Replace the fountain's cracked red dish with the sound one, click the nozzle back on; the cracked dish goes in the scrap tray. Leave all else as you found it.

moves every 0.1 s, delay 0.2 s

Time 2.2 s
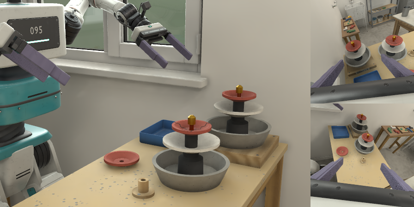C515 R443550493567565535555488417128e356565451 L521557608566556450436507423128e429504698

hold
B495500503
B482500509
B467500516
B458499520
B460499520
B471499515
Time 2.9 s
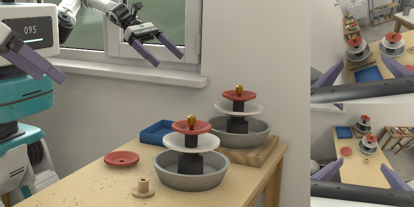C515 R438550500566565537558488419128e353565454 L511557618568556452439507421128e419504703

B488500507
hold
hold
hold
hold
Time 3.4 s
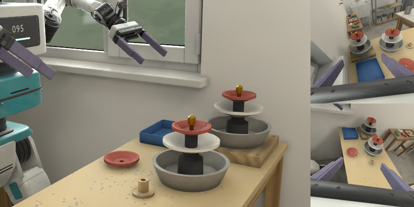C515 R432550507565565540560488421128e347565459 L501557627569556455442507419128e402504710

hold
hold
hold
hold
R506502501 L505503495499500499500
R514504503500500500486 L510506488498501498500
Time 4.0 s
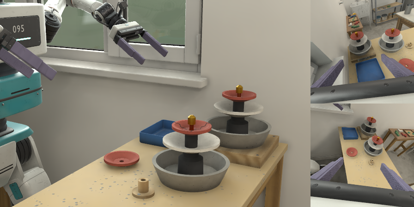C515 R431550507565565540561488421128e347565459 L501557627570556455442507419128e402504710

R527507505501499501500 L518511478497502496500
R537510507502499501475 L523514469497503495500
R544511508502499501500 L525515461497505496500
R547512508501499501488e541506509 L524515457497507497500
R548512509501499501500e541506512 L521514454499509498500
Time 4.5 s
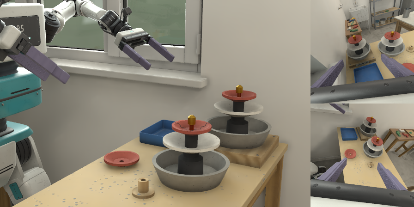C515 R445553509563565542562490422103e360565459 L509562615571549449439507421128e424520711

R548512509502500501489e537506514 L518513452500511499500
R548512509502500500500 L515511451501513501500
R548513509501499500488 L513509451503515502500
R548513508501499500500 L509507451504516503500
R548512508502500501489 L506506452504517504500
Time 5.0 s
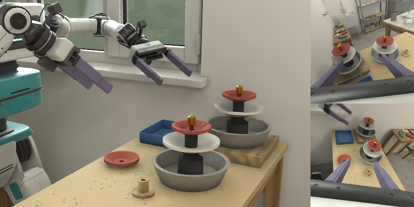C515 R471560514560566545564494423070e381567467 L520570589559549436424507436128e449540698

R547513509502500501500 L504505454505517505500
R547513510501499500489 L503506455505517505500
R547514510501499500500 L503507455505516504500
R547514510502500500491 L504509455505516504500
R544515510502500500500 L504512455504515504500
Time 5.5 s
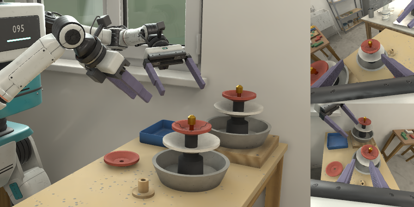C515 R495567519558566548565497424046e395565475 L523573565534558426408505461128e464547680

R539515510501500500500 L503515459504512503500
R527512509 L503514472503507502500
R515508507 L503510485501503500500
R507504504 L501506494
hold
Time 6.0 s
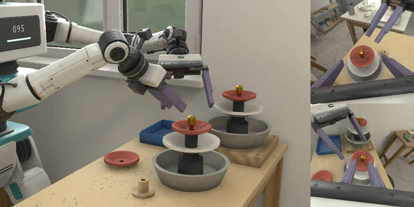C515 R517575524556566550566500425037e409560487 L524580543511566425401500486128e475550654

hold
hold
hold
Le501495502
Le503487503
Le503482505
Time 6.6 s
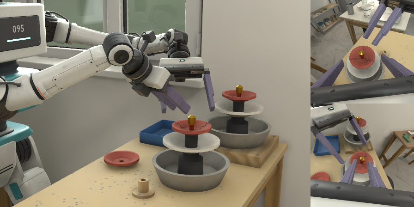C515 R518576525557565550566499425037e410560488 L525581541511566425401500486128e475550652

L501499500e503480504
Le503481502
L500500500e502480503
Le502479502
R500500500 Le502480500
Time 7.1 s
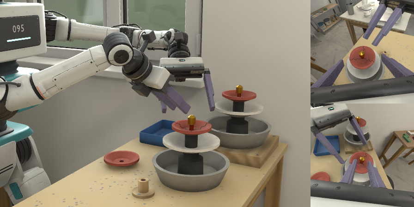C515 R518576525557565550566500425037e410560488 L525581541511566425401500486128e476539654

Le501481500
Re500499500 Le501482499
hold
hold
L500500500
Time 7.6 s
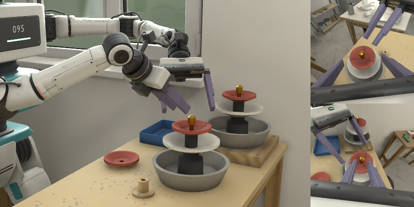C515 R518575525557565550566500425037e410560488 L525581541511566425401501486128e477530655

hold
hold
R504505503 L501505495
R509511508500500501500 L502510488
R516518514 L504518479500501501500
R520522517 L504523474
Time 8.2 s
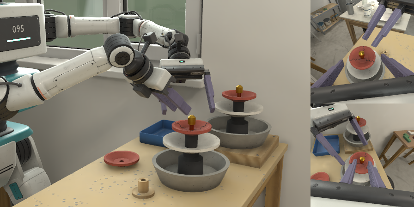C515 R520578527557566550566500425037e411559490 L525583539511566425401500486128e477531652

R517519514 L503520478
R511512509 L502512486
R505505504 L501505494
hold
hold
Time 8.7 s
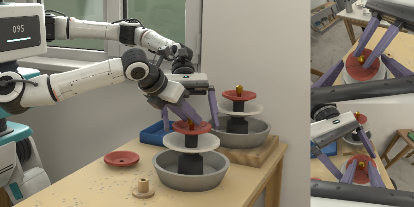C515 R527586534556566550566500425037e416558497 L526592529509566425401499487128e478536642

R500500499500500500463 L500500500500500500472
hold
R500500500
hold
hold
hold
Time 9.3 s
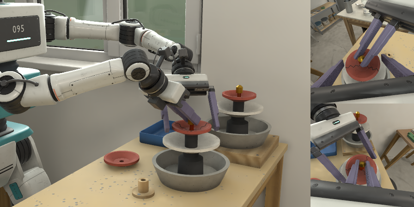C515 R528586533556566550566500425021e416558497 L527592529509566425401500487128e478537641

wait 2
R500496500 L500505500
R500493500 L500510500
R501488500e502497502 L500511500
R501483501 Le500500498
R501478501
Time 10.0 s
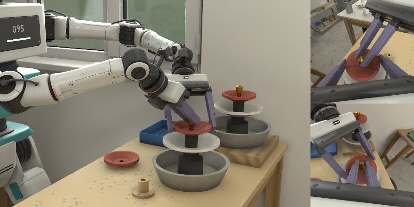C515 R527586533556566549566500425020e416558497 L527592529509565425401500487109e478537641

R500478500
R500470500
R498477499
R501497499
R503505500
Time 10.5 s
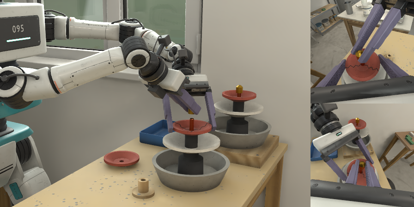C515 R527576533557566549566500425020e417554497 L527592529510564424401500487109e478537641

hold
hold
hold
R501501500
R502502500
hold
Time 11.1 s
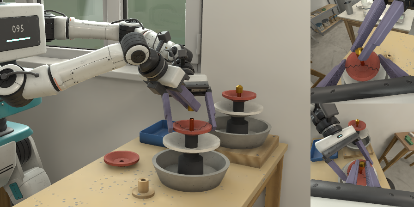C515 R527577533557566550566500425020e418554497 L527592529510564424401500487109e478537641

hold
hold
R498498495 L500506501
R494495489 L500500501
R486492479 L500493501
R478489471501500500500 L500485501
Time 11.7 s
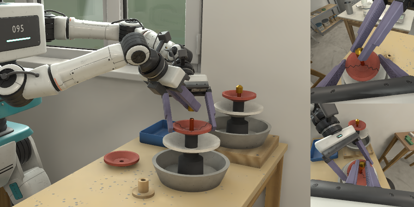C515 R527576533557566550566500425020e417554497 L527592529510564424401500487109e478536641

R473491465 L499474500
R472494463 L500468500
R473496463e479508478 L500473502500498500500
R475498467e481507482 L500482505500497500500
R482498476e486504487 L500492512500493500500
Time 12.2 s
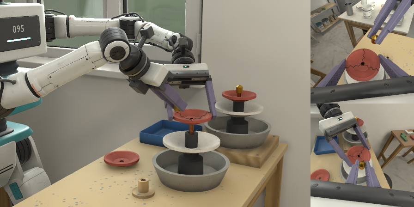C515 R514572514557565550566500425020e406559482 L527580529510566425401500487109e479529642

R489499486 L500498519499489500500
R495499494 L500503525499487500500
L499506527500486500500
L499508527501485500500
L499509528500484501500
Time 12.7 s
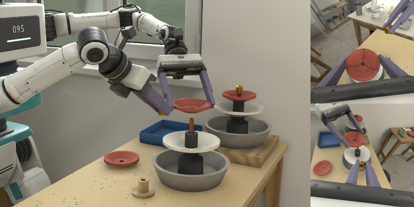C515 R507571505557565550566501425020e401560477 L527578537522565428404500471109e477523652

L498510530500483501500
L498511531500483501500
R500500500 L499511531500483501500
L500512532500482500500
L499512532500482500500
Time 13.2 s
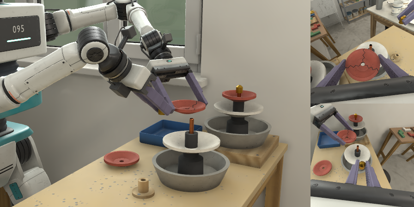C515 R507571505556565550566501425020e402560477 L526583553543566438418500443109e473515662

L499511532500482500500e496511513
L499511533500482500500e496509511
L498512534500482500500e497510508
L498512534500482500500e497509508
L498512534500482500500e498507505
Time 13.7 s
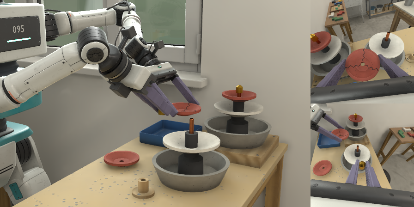C515 R507571505556566550566501425020e402560477 L525591573563566458445500417109e470523672

L497513534500482500500
L497512534500482500500
L496514534501482500500
L496514534501482500500
L496515534500482500500
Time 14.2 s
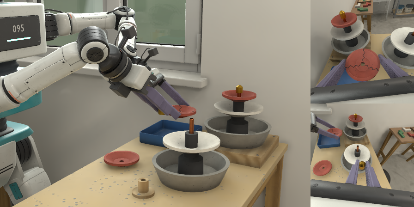C515 R507571505557566550566501425020e401560477 L524597591573566480473499404109e469527675

L496516534500482500500e502508498
L496518532500482500500e503506494
L496519529500484500500
L497518521501489500500
L498514512501494500500
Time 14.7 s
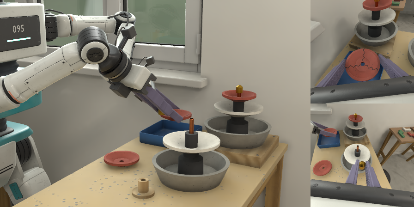C515 R507571505557566550566501425020e402560477 L522606609575566506508500400109e470531674

L499508504
hold
hold
hold
hold
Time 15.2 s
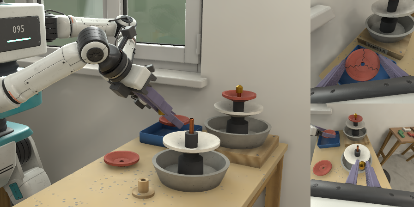C515 R507571505556566550566501425020e402560477 L521612615574566515519500402109e470535673

hold
R499499500
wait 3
L499505500
L499513501
L500522501
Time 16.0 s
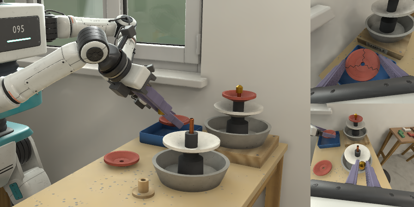C515 R507571505556566550566501425020e401560477 L521613616574566515519500402109e470535673

L500527500
L500523500
L500514500499500500510e502504493
L499506499499500500509e502499495
R499500500 Le500502499
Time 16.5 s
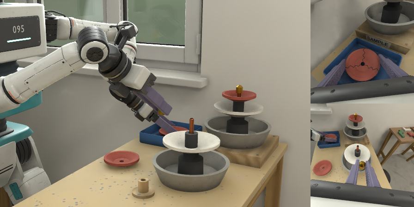C515 R507571505556566550566501425020e401560477 L521624616574566515519500402109e471540670

hold
L500500501
hold
hold
hold
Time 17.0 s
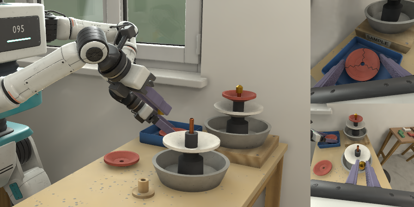C515 R506571505557566550566501425020e401560477 L521625616574566514519500402118e471541669

hold
L500494500
L500486500
L498481497500501500500
L494480491500502500500
L485482479500505500500e504493493
L477486468500508500500e508494482
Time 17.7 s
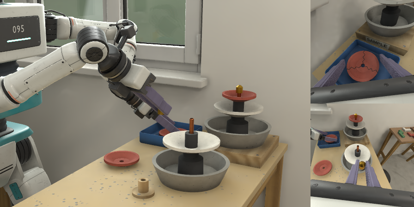C515 R506571505557566550566501425020e401560477 L520620615574566514518500402118e471539671

L472491462501510500500
L470495459501511500510
L469498457500512500500
L469500457499512500500e508505467
L469500458500511500500
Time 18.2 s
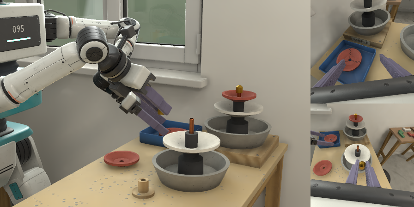C515 R506571505557566550566501425020e401560477 L508613598576566503503501400118e475537662

L469500458500511500500
L469502458500511500500
L470502458500511500500e501508462
L471504460500511500500e499506463
L473505464499510500500e497507468
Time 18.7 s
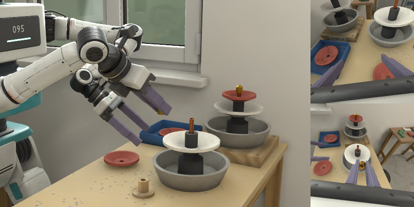C515 R506571505556566550566501425020e401560477 L488613572574565485479501402128e478543638

L481506475499507500500
L489506486500504500500
L495504494
L499501498500501500500
hold
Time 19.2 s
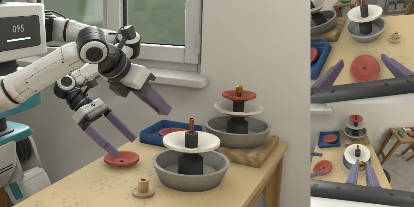C515 R507571505557566550566501425020e401560477 L478616558572565475467500406128e477546627

hold
L500504501
L500510501
L500517501
L500521500499500500500
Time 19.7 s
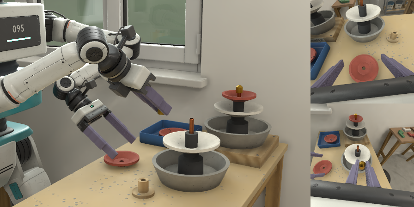C515 R506571505557566550566501425020e401560477 L478617557572565474466500406128e476546627

L500517500
L500511500e499503498
L500505500
hold
hold
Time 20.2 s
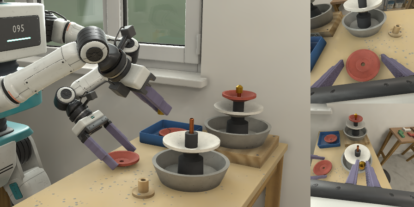C515 R506571505556566550566501425020e401560477 L478626558572565474466500406128e475551626

L500500500500500501472
hold
hold
hold
hold
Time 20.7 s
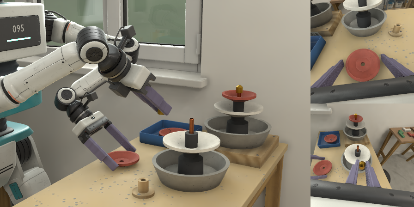C515 R506571505557566550566501425020e401560477 L478626557571565474466499406114e475551626

hold
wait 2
L500493501
L501483500
L506469497500501499500
L511459493500502499500
